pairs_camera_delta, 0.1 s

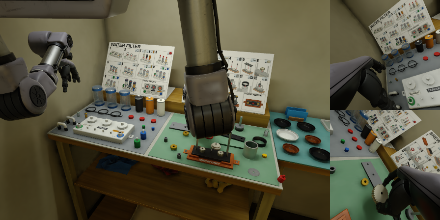R 156 59 927, 12 86 49, -13 -48 87, 26, tips 14 19 124, 23 75 125, 5 45 63, -12 43 55, -28 40 50. L -410 -111 917, -1 88 47, -3 47 -88, 96, tips 15 12 123, 26 -105 124, 5 -106 125, -16 -106 122, -40 -102 103. Base. Camera 569, 1 -88 -47

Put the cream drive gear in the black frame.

R: position x=+14 y=+27 z=-40 rotation rx=+0.3 ry=+3.4 rz=+1.7 grip=-15 thumb thumb_x=+4 thumb_y=+21 thumb_z=-5 index index_x=-2 index_y=-22 index_z=-6 middle middle_x=+0 middle_y=-1 middle_z=+1 ring ring_x=+0 ring_y=+0 ring_z=+0 little little_x=+0 little_y=+0 little_z=+0 | L: position x=+0 y=+0 z=+0 rotation rx=+0.0 ry=-0.1 rz=+0.1 | base forward=+0 left=+0 turn_left=+0.0
